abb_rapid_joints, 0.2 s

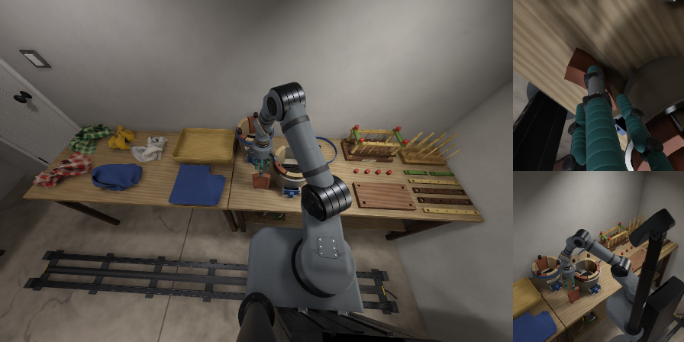R joints 2 -31 54 100 -4 36 -75, 526 175 157, -10 0 -99, 99 0 -10, 49. Torso joints 869. Base. Camera 9 173 950, 54 3 -84, 6 -100 0
MoveAbsJ [2.4,-30.8,54.2,100.4,-4.1,35.6,-75.2], vmax, fine, tool0;
g_MoveTo 49.0;
Set_torso [869.5];
Set_base [0.0,0.0,0.0];

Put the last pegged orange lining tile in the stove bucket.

MoveAbsJ [2.6,-31.0,57.2,100.1,-2.9,32.5,-74.9], vmax, fine, tool0;
